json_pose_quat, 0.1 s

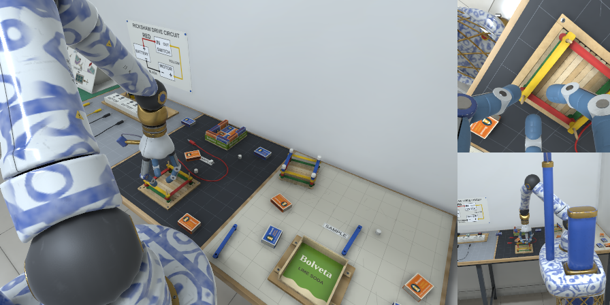R 348 286 84, -8 0 -100, 99 11 -8, 31, tips 0 -23 147, 20 12 147, -20 11 147. Base. Camera 25 -224 614, 62 50 -61, 63 -78 0
{"arm": {"position": [0.348, 0.286, 0.084], "rotation": [0.032, -0.665, -0.746, 0.026], "gripper": 0.031, "thumb": [0.000, -0.023, 0.147], "index": [0.020, 0.012, 0.147], "middle": [-0.020, 0.011, 0.147]}, "base": [0.000, 0.000, 0.000]}

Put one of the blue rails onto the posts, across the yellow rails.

{"arm": {"position": [0.346, 0.262, 0.094], "rotation": [0.031, -0.604, -0.796, 0.025], "thumb": [0.000, -0.024, 0.146], "index": [0.021, 0.012, 0.147], "middle": [-0.021, 0.012, 0.147]}}
